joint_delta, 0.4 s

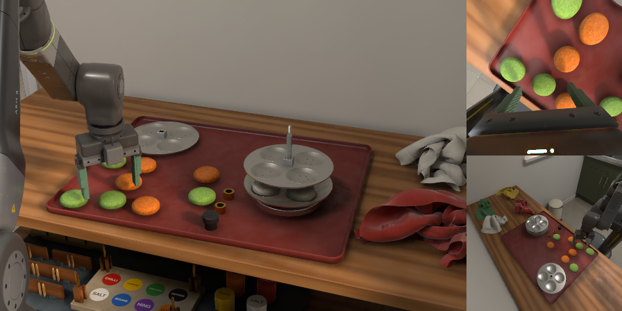R joints -100 43 91 4 41 -33, 27 500 52, -6 8 -100, 77 64 0, 94. Torso joints 474. Base. Camera 502 -521 702, -19 86 -47, 98 21 -1

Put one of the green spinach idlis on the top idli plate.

R500512500504490496500 B500500500
